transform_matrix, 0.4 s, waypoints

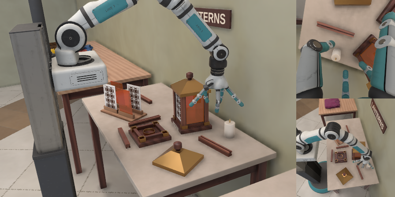R 651 -65 193, -2 9 -100, 35 94 8, 87, tips 0 -57 147, 113 -37 129, 28 39 147, -29 39 147, -113 -37 129. Base. Camera 14 -1200 730, 25 90 -36, 95 -30 -7
matrix: -0.938 0.345 -0.017 0.651 0.343 0.935 0.087 -0.065 0.046 0.076 -0.996 0.193; gripper: 0.087; thumb: 0.000 -0.057 0.147; index: 0.113 -0.037 0.129; middle: 0.028 0.039 0.147; ring: -0.029 0.039 0.147; little: -0.113 -0.037 0.129
base: 0.000 0.000 0.000

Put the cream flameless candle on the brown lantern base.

matrix: -0.915 0.400 0.050 0.724 0.403 0.907 0.126 -0.062 0.005 0.135 -0.991 0.125; gripper: 0.063; thumb: 0.000 -0.039 0.144; index: 0.110 -0.036 0.131; middle: 0.020 0.027 0.144; ring: -0.021 0.027 0.144; little: -0.110 -0.036 0.131
